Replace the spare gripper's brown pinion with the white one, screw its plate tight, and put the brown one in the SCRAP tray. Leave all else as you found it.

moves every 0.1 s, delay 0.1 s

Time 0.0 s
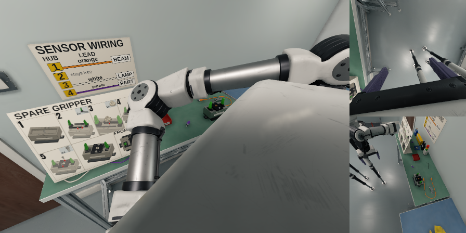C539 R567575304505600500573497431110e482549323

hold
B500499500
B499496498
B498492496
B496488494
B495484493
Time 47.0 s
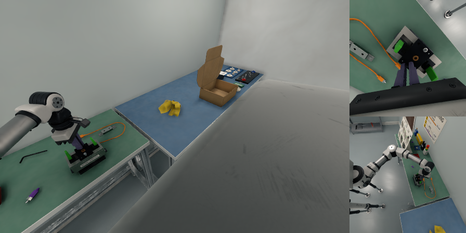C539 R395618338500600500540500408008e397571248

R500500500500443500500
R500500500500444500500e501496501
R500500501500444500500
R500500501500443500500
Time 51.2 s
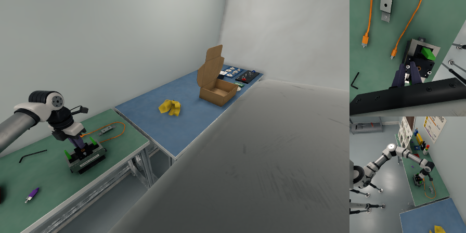C539 R395617338500600500594500467015e398568248

R500500500500560500500
R500500500500560500500
R500500500500561500500e499509502
R500500500500561500500
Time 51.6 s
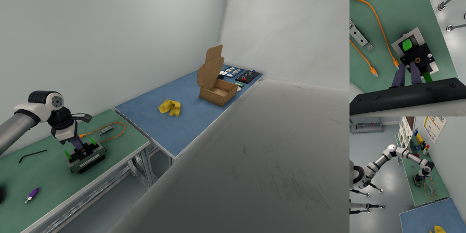C539 R395617338500600500539500408015e397570248

R501500500500561500500
R500500500500560500500
R500500500499560500500
R500500500499560500500
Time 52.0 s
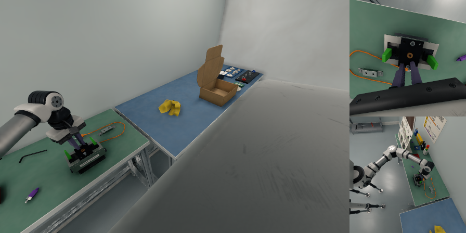C539 R395617338500600501449501414015e397573248

R500500500500557500500
R500500500500537500500
R500500500500516500500
hold
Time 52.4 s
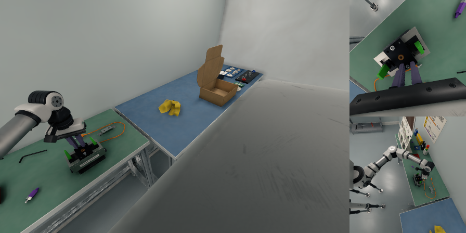C539 R395617338500600500408500462015e397574249

R500500500500500500485
hold
hold
hold
hold
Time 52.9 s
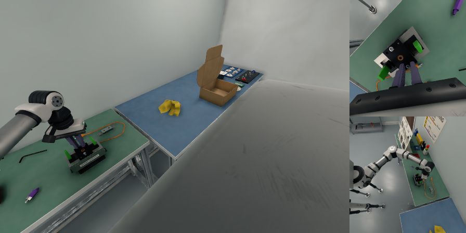C539 R395617338500600500407500463009e397574248

hold
R500500500500496500500
R500500500500477500500
R500500500500455500500
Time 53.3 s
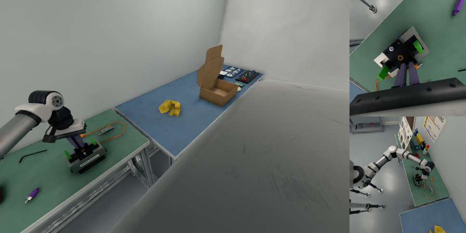C539 R395617338500600500412500453009e397573248

R500500500500442500500
R500500500500440500500e500499500
R500500500500440500500
R500500500500439500500
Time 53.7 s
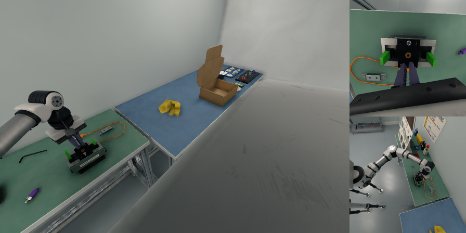C539 R395617338500600500464500407009e397572248

R500500500500439500500
R500500500500439500500
R500500500500440500500
R500500500500440500500
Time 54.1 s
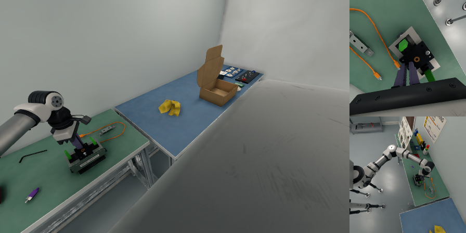C539 R395617338500600500545500411009e397571248

R500500500500439500500
R500500500500439500500e500498500
R500500500500439500500
R500500500500440500500
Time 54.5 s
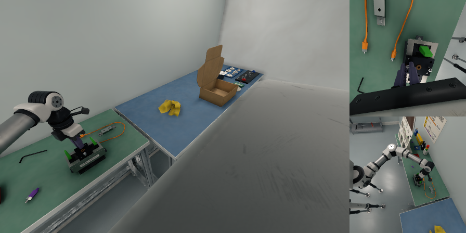C539 R395618338500600500599500484009e397569247

R500500500500440500500
R500500500500439500500
R500500500499439500500
R500500500499439500500
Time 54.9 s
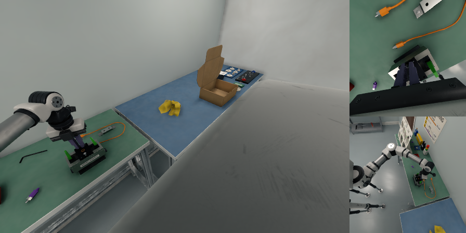C539 R395618338500600500578500563009e398566247

R500500500500440500500
R500500500500439500500
R500500500500439500500
R500500500500439500500
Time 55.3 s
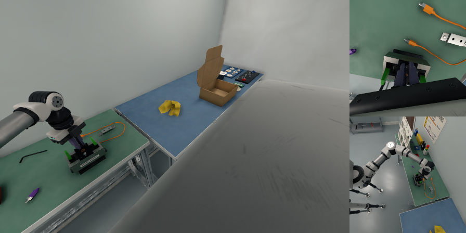C539 R395618338500600500505500600009e399562247

R500500500500440500500
R500500500499440500500
R500500500499440500500e503492501
R500500500499443500510
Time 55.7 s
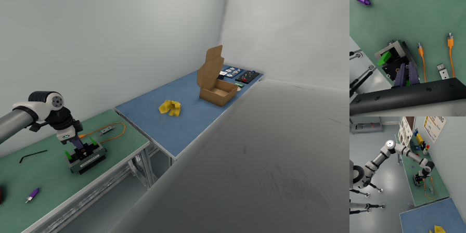C539 R395617338500600500430500571009e400557247

R500500500500462500507
hold
R500500500500497500500
hold
